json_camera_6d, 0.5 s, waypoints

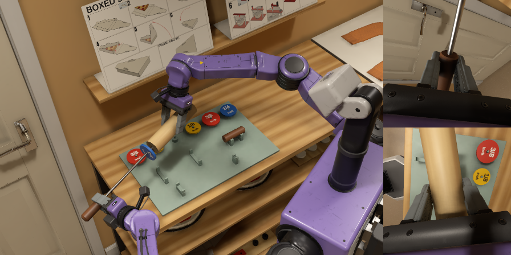R -64 -7 1589, -15 84 53, -78 -43 46, 51. L -273 222 1448, -71 -22 67, 35 71 61, 27. Base. Camera 1365, -4 -69 -73
{"right": {"position": [-0.064, -0.007, 1.589], "rotation": [-0.608, 0.343, -0.716, -0.779, -0.429, 0.456], "gripper": 0.051}, "left": {"position": [-0.273, 0.222, 1.448], "rotation": [0.612, -0.666, 0.426, 0.354, 0.713, 0.605], "gripper": 0.027}, "base": [0.000, 0.000, 0.000]}

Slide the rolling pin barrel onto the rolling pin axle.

{"right": {"position": [-0.072, 0.003, 1.582], "rotation": [-0.608, 0.342, -0.717, -0.780, -0.429, 0.456], "gripper": 0.041}, "left": {"position": [-0.247, 0.194, 1.465], "rotation": [0.612, -0.666, 0.425, 0.354, 0.712, 0.607], "gripper": 0.017}, "base": [0.000, 0.000, 0.000]}
